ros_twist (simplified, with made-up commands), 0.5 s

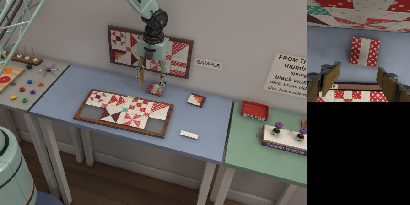R 609 -481 71, -2 1 -100, -6 -100 -1, 88. Base. Camera -482 -810 972, 72 20 -67, 30 -95 3

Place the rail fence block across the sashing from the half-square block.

twist: {linear: {x: 0.029, y: -0.014, z: -0.023}, angular: {x: 0.00, y: -0.01, z: -0.01}}
gripper: {position: 0.088}
cmd_vel: {linear: {x: 0.000, y: 0.000}, angular: {z: 0.000}}
